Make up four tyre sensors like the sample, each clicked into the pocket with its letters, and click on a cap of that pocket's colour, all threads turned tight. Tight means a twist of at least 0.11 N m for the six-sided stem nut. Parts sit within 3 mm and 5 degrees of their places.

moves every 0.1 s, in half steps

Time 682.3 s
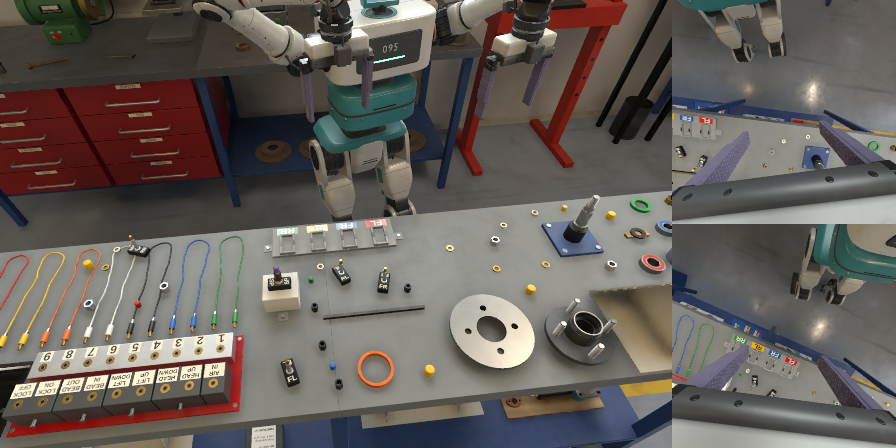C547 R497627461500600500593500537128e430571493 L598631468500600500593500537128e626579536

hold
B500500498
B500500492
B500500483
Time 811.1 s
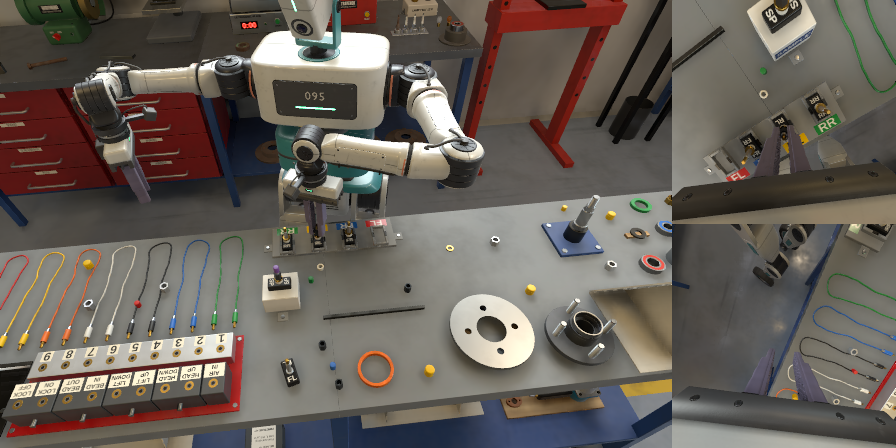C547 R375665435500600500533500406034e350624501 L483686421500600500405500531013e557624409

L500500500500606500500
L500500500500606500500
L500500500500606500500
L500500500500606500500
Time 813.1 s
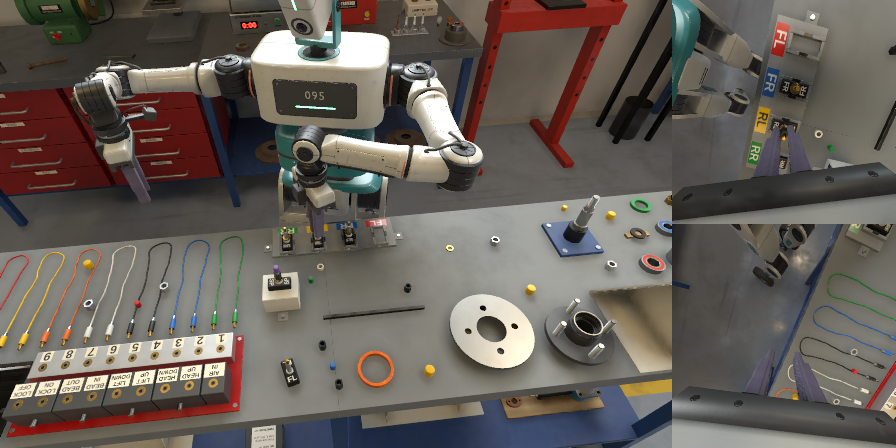C547 R375665435500600500533500406034e350623501 L482686420500600500547500412014e557626409

hold
L500500500500502500511
hold
hold
hold
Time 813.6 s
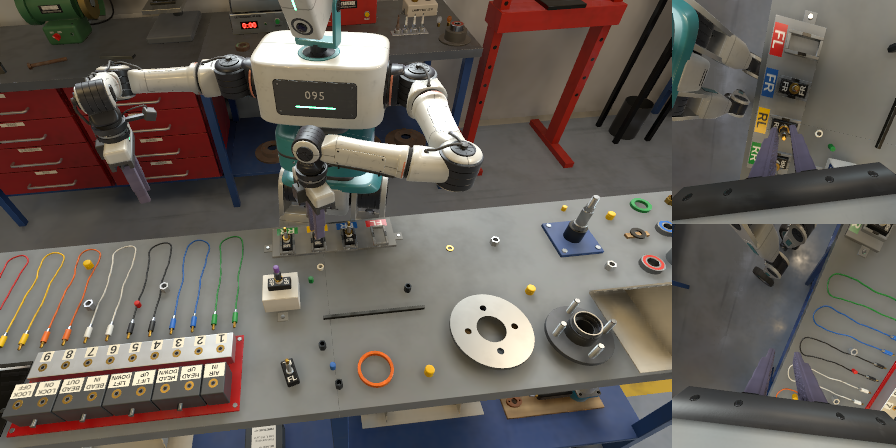C547 R375665435500600500533500406034e350623501 L482686420500600500546500411021e556626409

L500496500500498500503
L501474498500486500500
L504450498500470500504
L515440491500452500500
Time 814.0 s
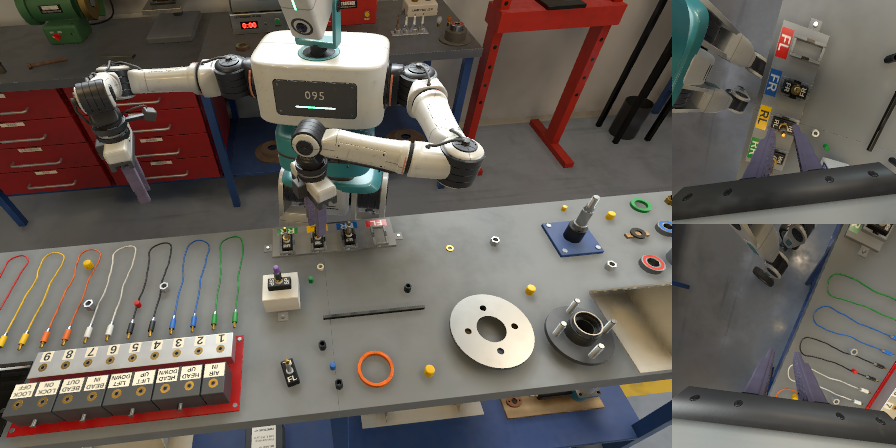C547 R375665435500600500533500406034e350623501 L483683420500600500553500415032e557623409

L526446480500436500500
L542468470500430500500
L554494464500430500500e556488514
L560506461501430498500
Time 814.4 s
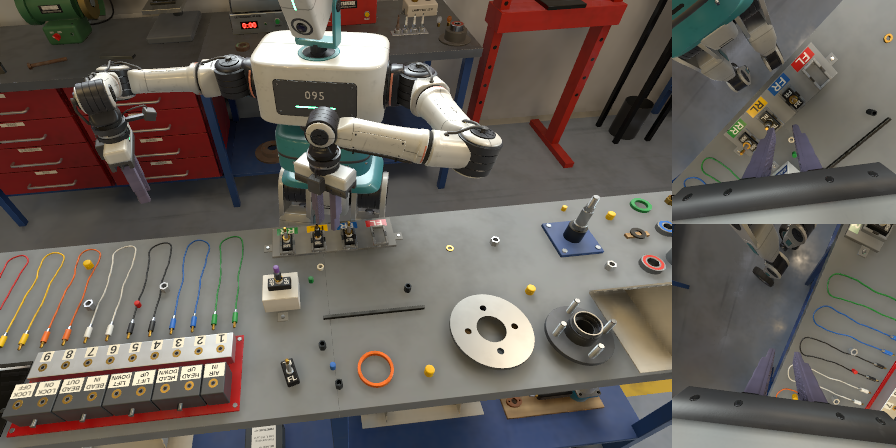C547 R375666435500600500533500406034e350623501 L491674414500600500589500455032e566618411

L561510459501430498500
L562514458500430500500
L564514456500430500500
L562512458500430500500
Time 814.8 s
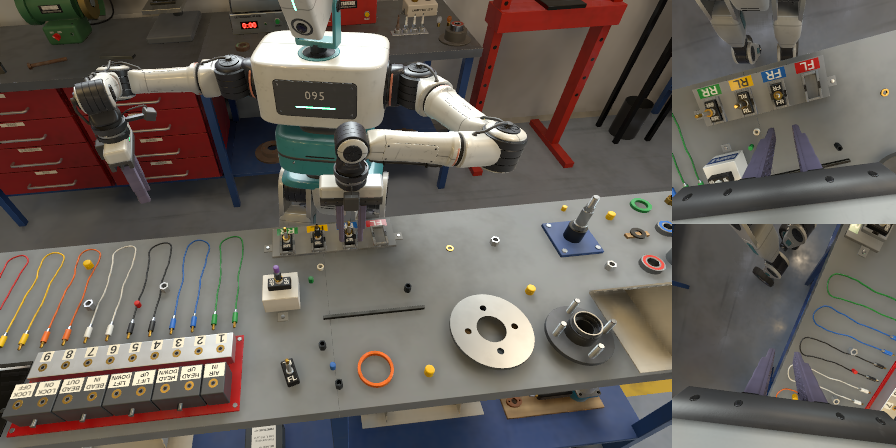C547 R376665435500600500533500406034e350624501 L505676405500600500600500507032e579620416

L562512458498430499500
L562512458498430499500
L562512458501430498500
L562512458501430498500
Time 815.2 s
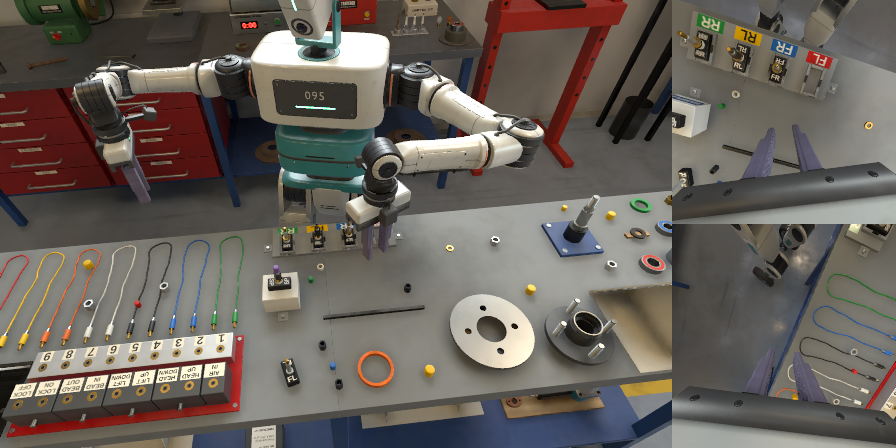C547 R375665435500600500533500406034e350624501 L519679395500600500582500558032e589621421

L562514458498430499500
L562516458498430499500e534502525
L558520460500434500500e526500521
L544534468500444500500
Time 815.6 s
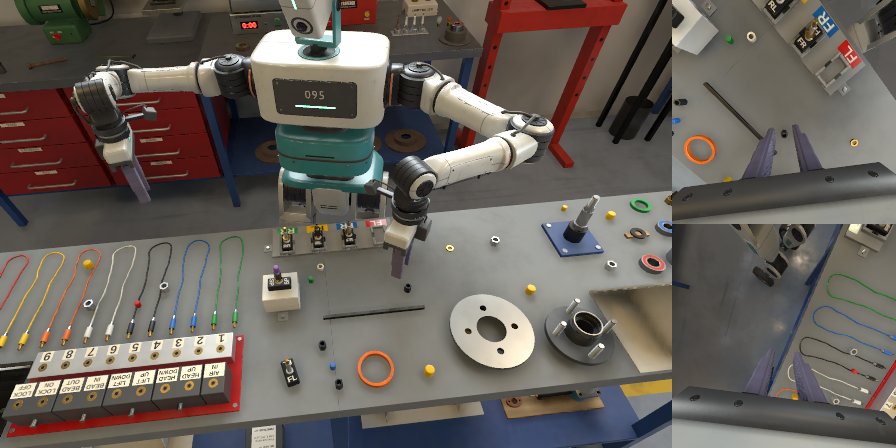C547 R376665435500600500533500406034e350623501 L532683386500600501541500591032e596622426

L529546480498456499500
L513534490498474499500
L504518498
hold
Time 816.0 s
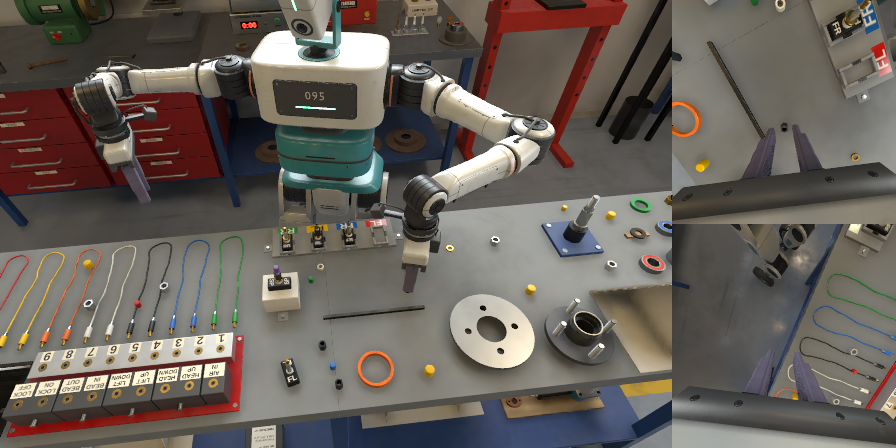C547 R375665435500600500533500406034e350624501 L536690383500600500520500598032e597625427

hold
hold
L500516500
L500532500
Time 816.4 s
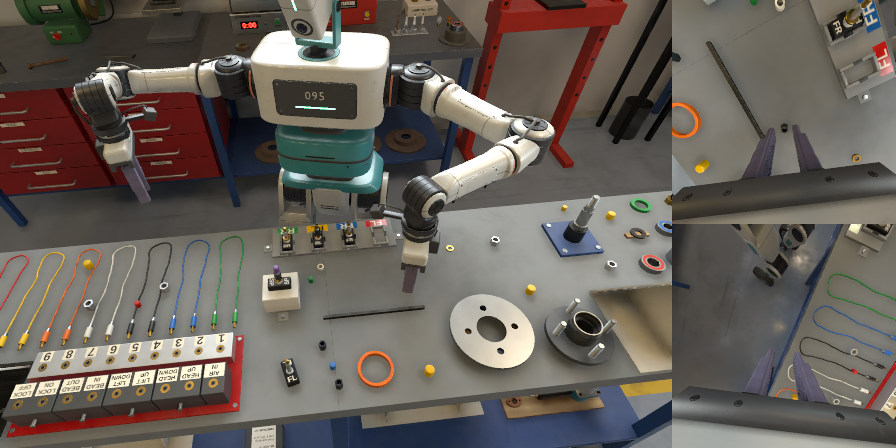C547 R375665435500600500533500406034e350624501 L536690383500600500521500598032e597625427

L502530501
L500520500
hold
hold
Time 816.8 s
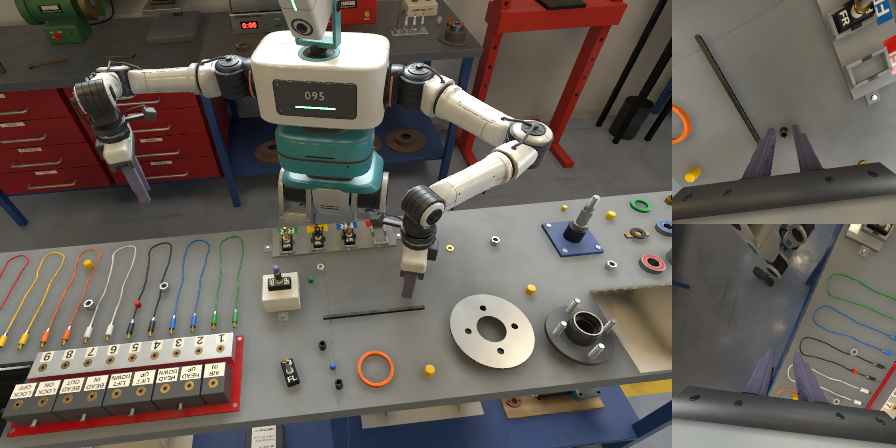C547 R375665435500600500533500406034e350624501 L536696384500600500521500598032e597627427

L500500500500500500469
hold
hold
hold
hold
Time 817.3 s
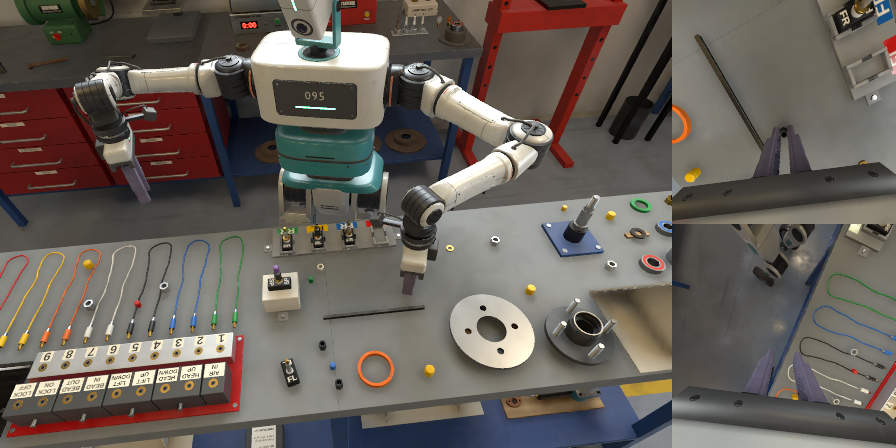C547 R375665435500600500533500406034e350624501 L536696384500600500521500598013e597627427

hold
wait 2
L497474500500486500500
L492450504500470500500
L474442513500452500500
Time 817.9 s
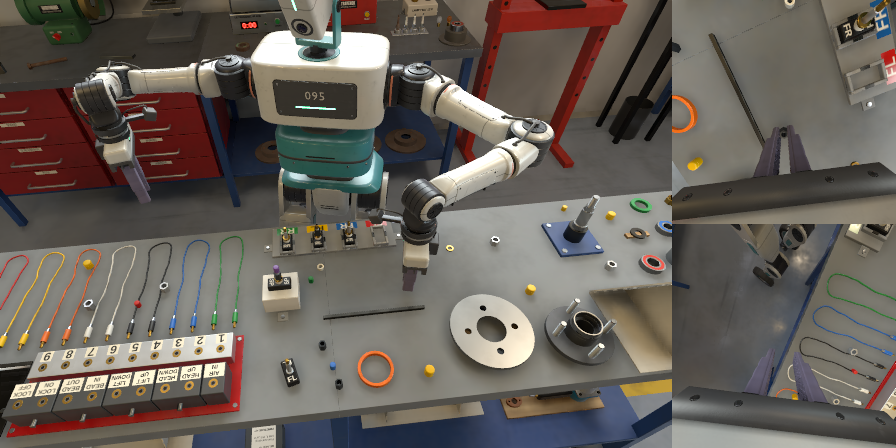C547 R376665435500600500533500406034e350624501 L535691384500600500510500600013e597626427

L455448520500438500500
L439466528500432500500
L432480530500430500500
L430488533500430500500e459488472
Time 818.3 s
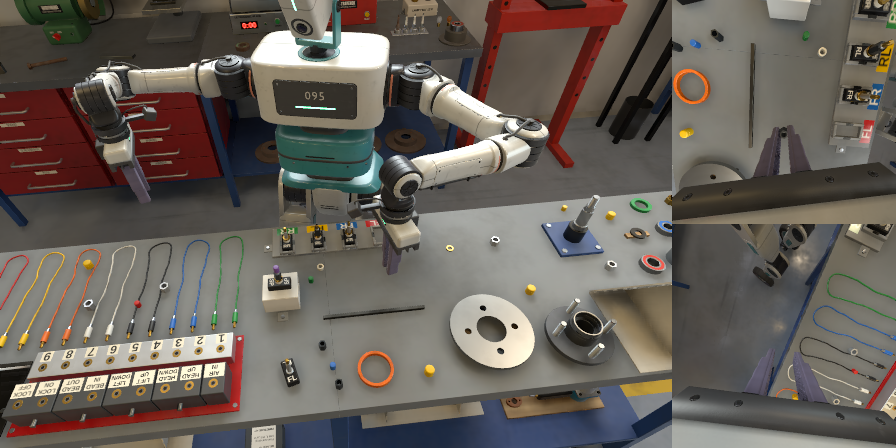C547 R375665435500600500533500406034e350624501 L523682390500600500461500592013e591623422

L430488533500428500500e456486472
L428488535502428501500e455488474
L428488535502430501500e447490473
L428486532500430500500e446488474
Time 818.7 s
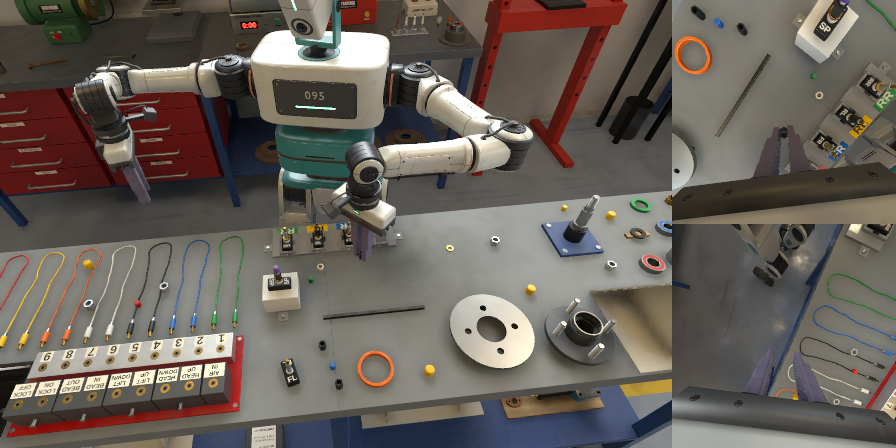C547 R375665435500600500533500406034e350623501 L508680397500600500419500559013e580620416

L428486532499430502500e444484478
L430488533499428502500
L430488533500428500500
L428488532502430501500
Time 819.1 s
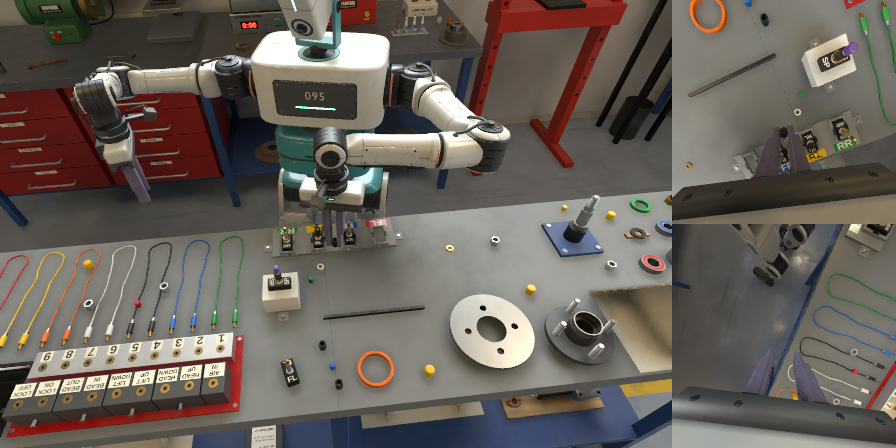C547 R376665435500600500533500406034e350624501 L492677405501600500400501509013e566616411

L430488533502430501500
L430486533500428500500
L430488533499430502500
L430490533499430502500
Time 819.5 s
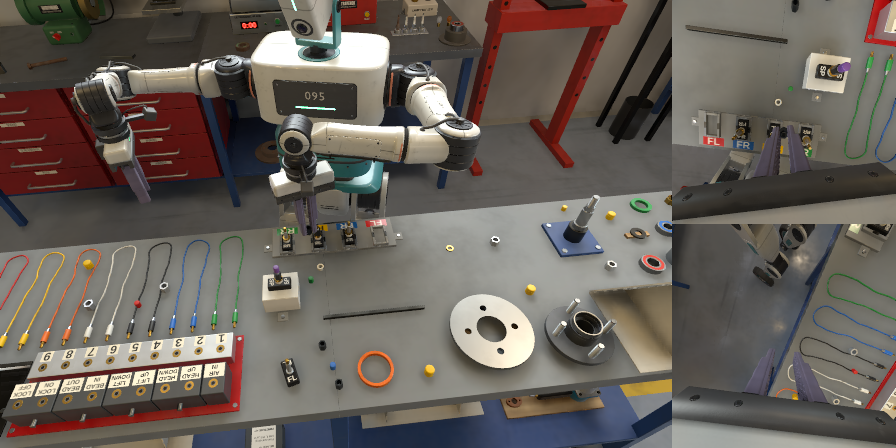C547 R375665435500600500533500406034e350624501 L476674412500600500410500457013e551613409

L431492532500430500500
L442502528500438500500
L455512520500452503500
L477512510500472503500
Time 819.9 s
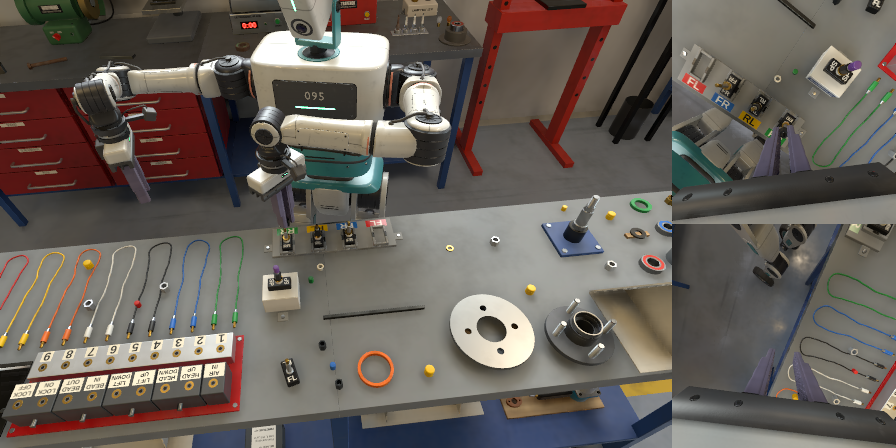C547 R375666435500600500533500406034e350624501 L464674418500600500438500422013e538611410

L493510502500488500500
hold
hold
hold
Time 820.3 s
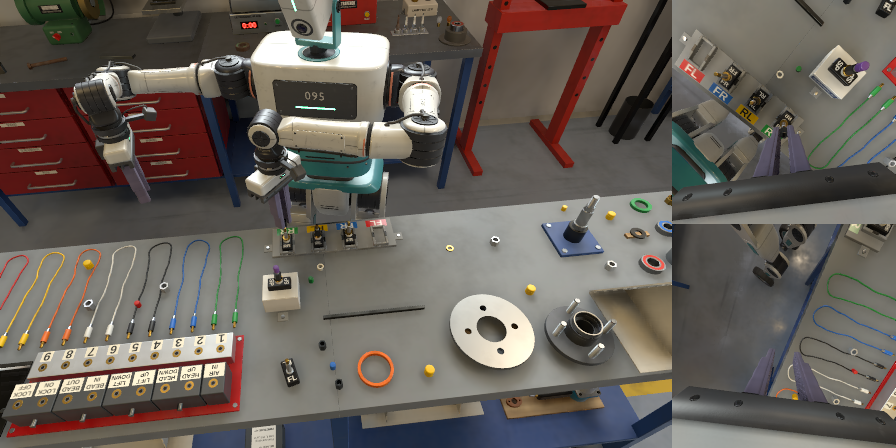C547 R375665435500600500533500406034e350624501 L463676418500600500442500418013e537611410

L500504500
L500510500
L500518500
L500522500
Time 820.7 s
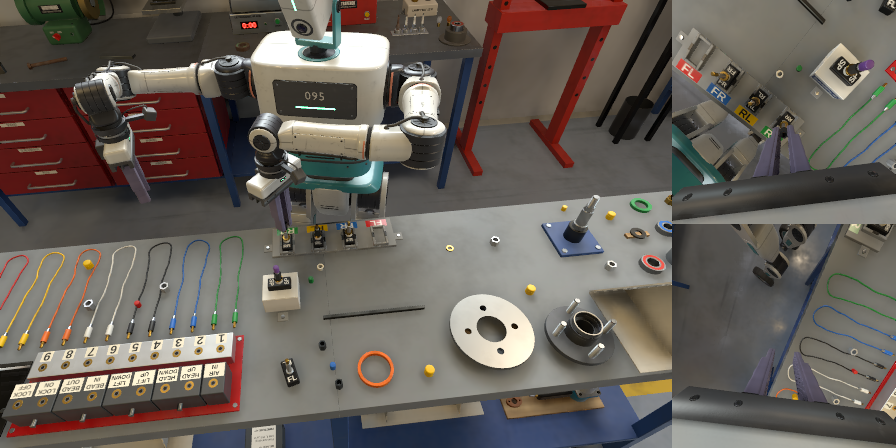C547 R375665435500600500533500406034e350624501 L463679418501600500442500419013e537612410

L500526500
L500528500
L500528500
L500526500
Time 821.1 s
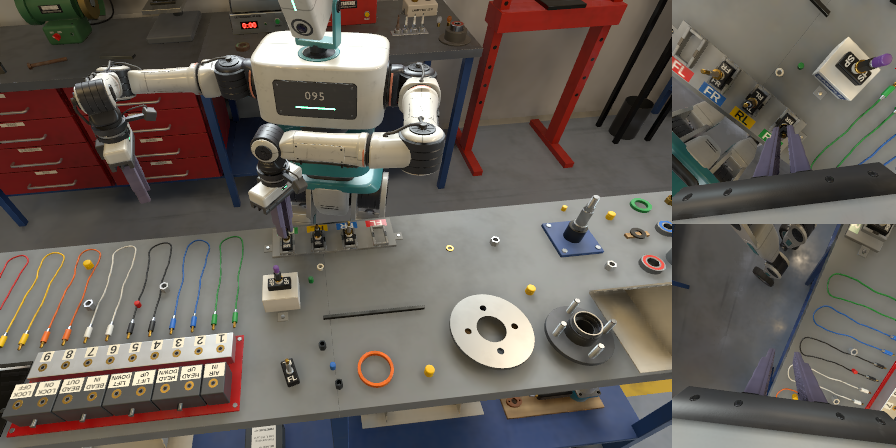C547 R375665435500600500533500406034e350624501 L463685418500600500442500418013e537615410

L500514500
hold
hold
L500504500500544500500
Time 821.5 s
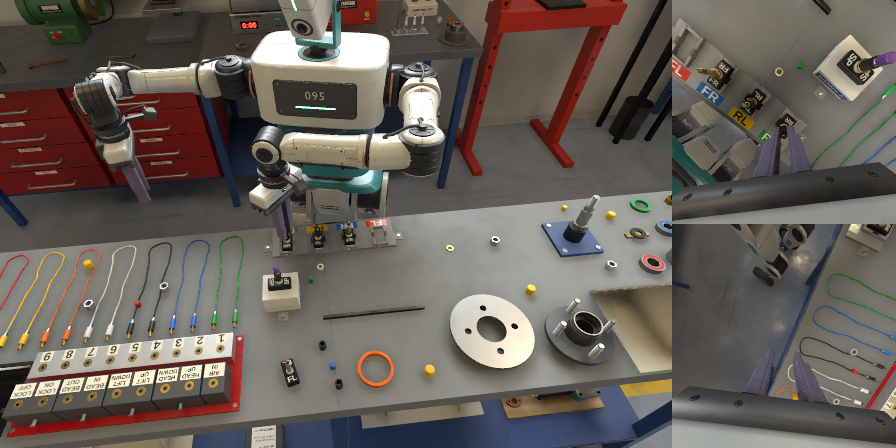C547 R375665435500600500533500406034e350624501 L463685418500600500439500421013e537616409

L500502500500588500500
L500502500500604500500
L500502500500604500500
L500502500500604500500
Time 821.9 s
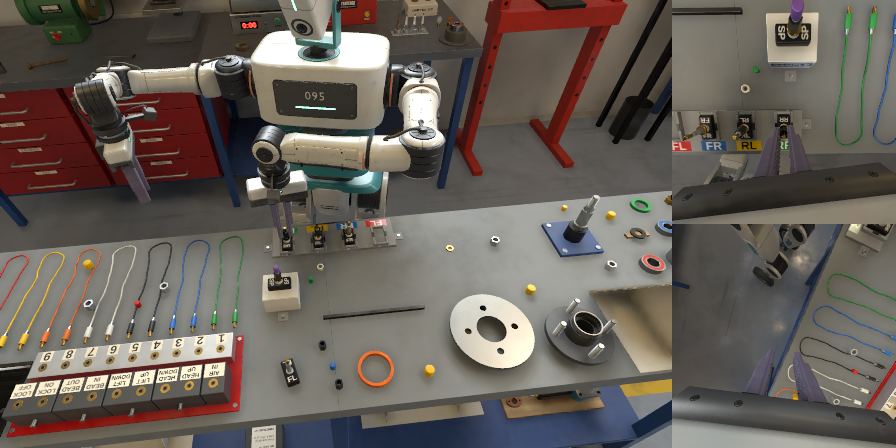C547 R376665435500600500533500406034e350624501 L463685419500600500401500486013e537617409

L500502500500606500500
L500502500500606500500
L500502500500606500500
L500502500500606500500
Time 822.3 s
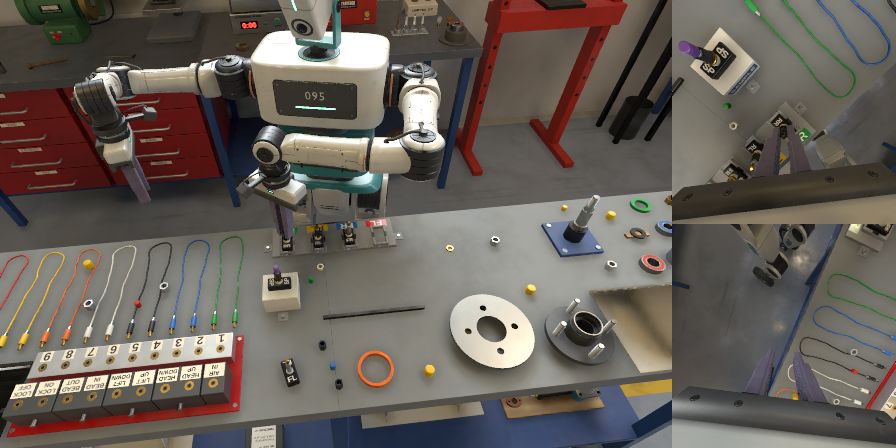C547 R376665435500600500533500406034e350624501 L463685419500600500415500553013e537619409

L500502500500606500500
L500502500500604500500
L498502499500604500500
L498502499500606500500
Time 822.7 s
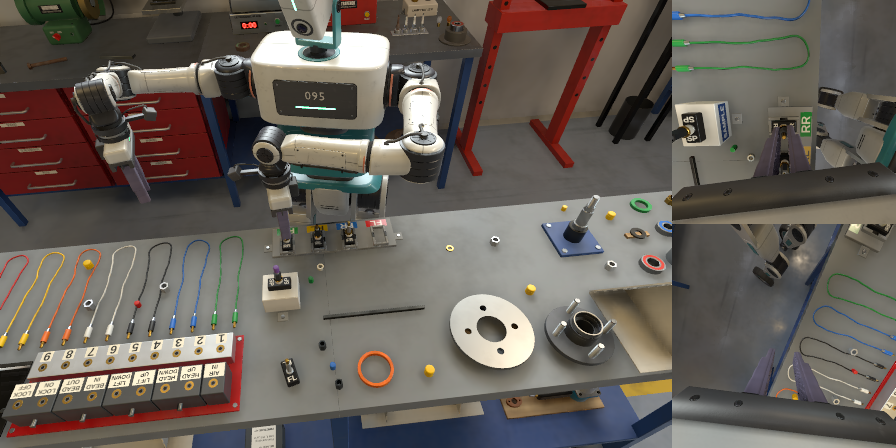C547 R376665435500600500533500406034e350624501 L463685418500600500477500597013e537620409

L500502500500606500500
L500502500500606500500
L500502500500606500500
L500502500500604500500
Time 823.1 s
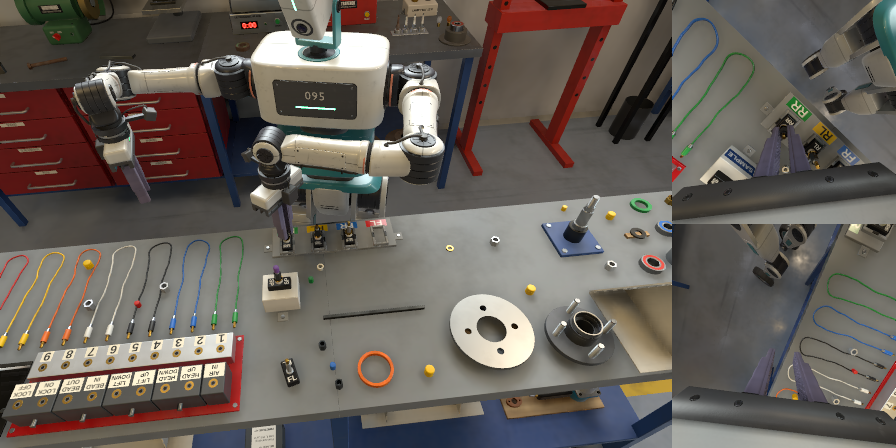C547 R375665435500600500533500406034e350624501 L463685418500600500554500584013e537621409

L500502500500604500500
L499502502500606500500
L499502502500606500500
L499502502500606500500
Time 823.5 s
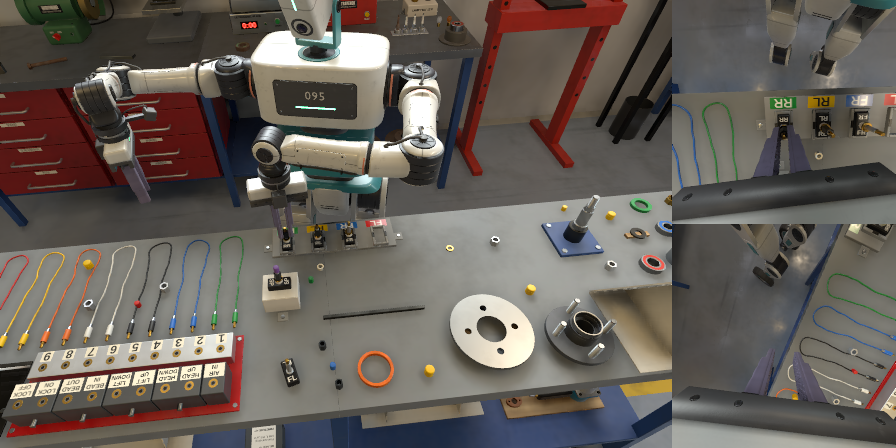C547 R376665435500600500533500406034e350624501 L463685418500600500599500512013e537621409

L500502500500606500500
L500502500500606500500
L500502500500606500500
L500502500500606500500
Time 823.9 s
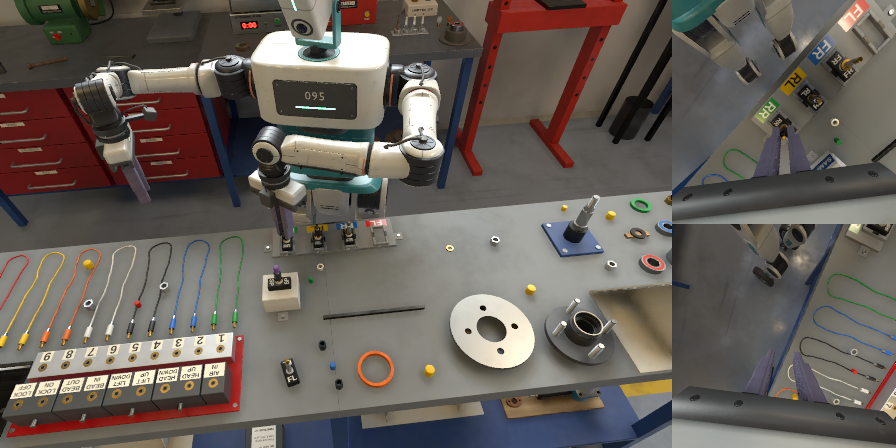C547 R375665435500600500533500406034e350624501 L463686418500600500584500445013e537622409

L500502500500604500500
L500502500500604500500
L500502500500598500500
L500502500500562500500
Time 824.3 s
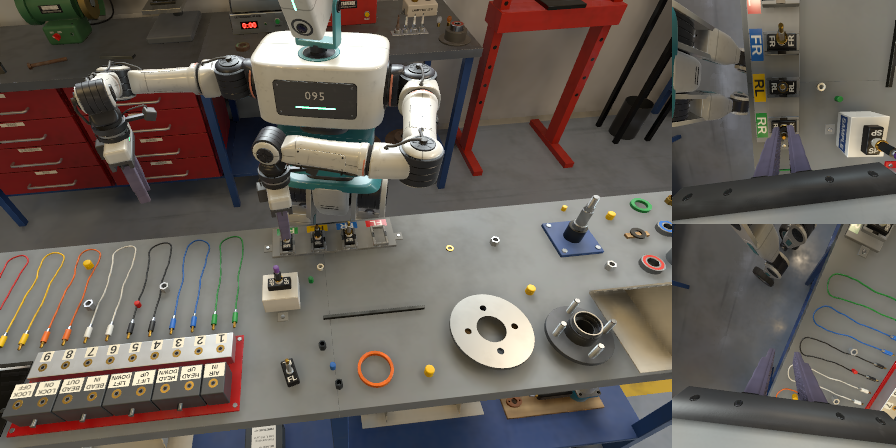C547 R376665435500600500533500406034e350624501 L463686418500600500517500401013e537623409

L500502500500522500500
hold
hold
L500502500500502500510
L500500500500494500500
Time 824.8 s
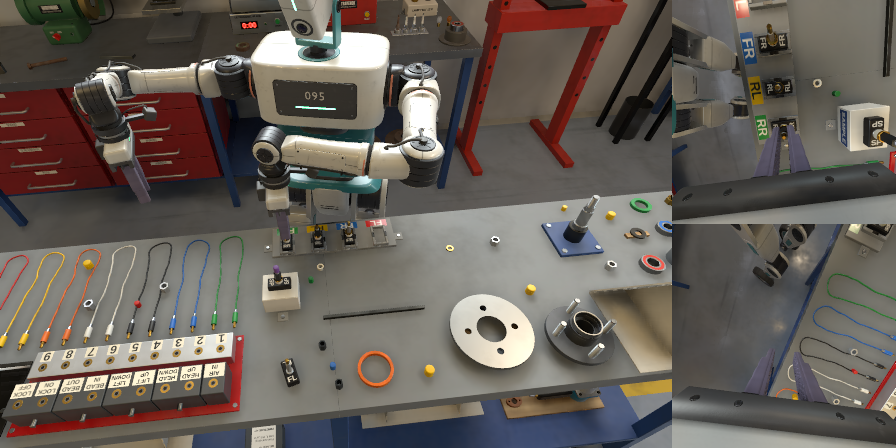C547 R376665435500600500533500406034e350624501 L463686418500600500513500401013e537623409

L500500500500456500500
L500500500500416500500
L500500500500398500500
L500500500500394500500
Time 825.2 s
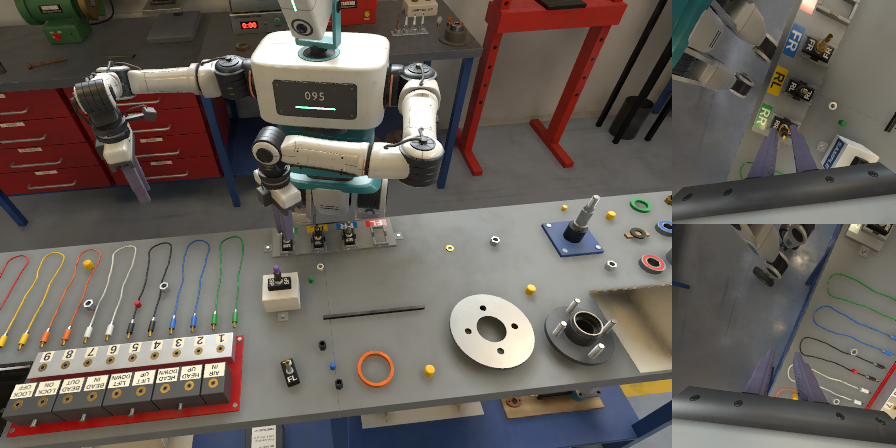C547 R375665435500600500533500406034e350624501 L463686418500600500569500427023e537622409

L500500500500394500500
L500500500500394500500
L500500500502394501500
L500500500502394501500
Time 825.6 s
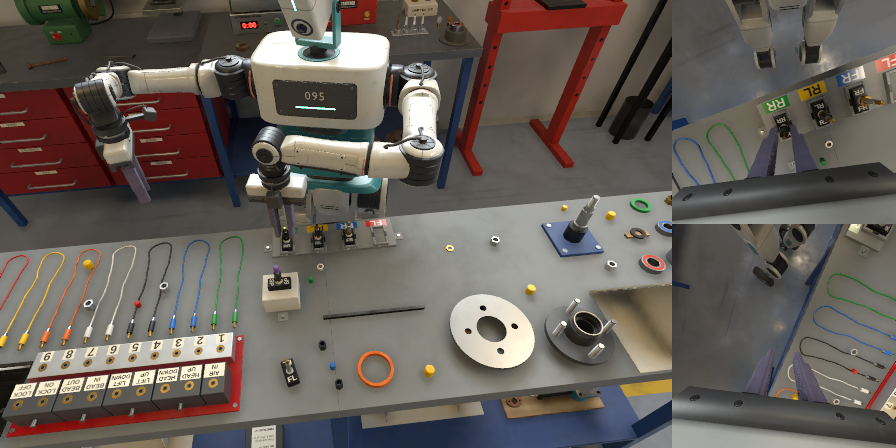C547 R375665435500600500533500406034e350624501 L463686418500600500600500499023e537622409

L500500500500394500500
L499500502500394500500
L499500502500394500500e500492500
L500500500500394500500
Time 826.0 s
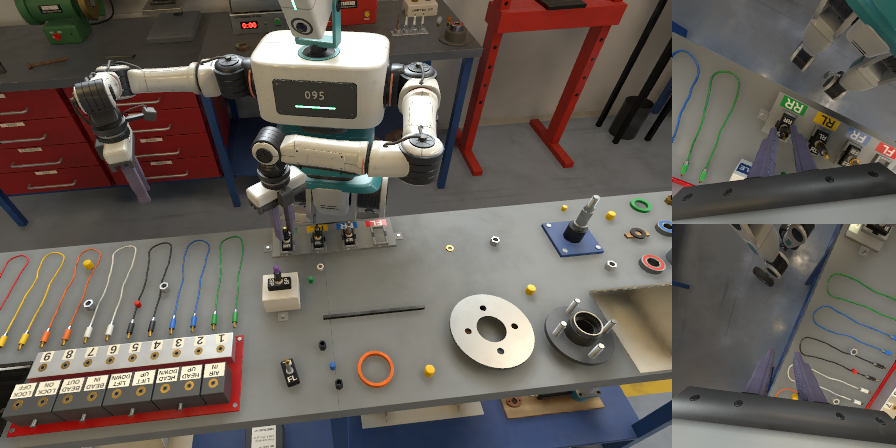C547 R375665435500600500533500406034e350623501 L462685418500600500570500572023e537621409

L500500500500394500500
L500500500500394500500
L500500500500394500500
L502500501500394500500
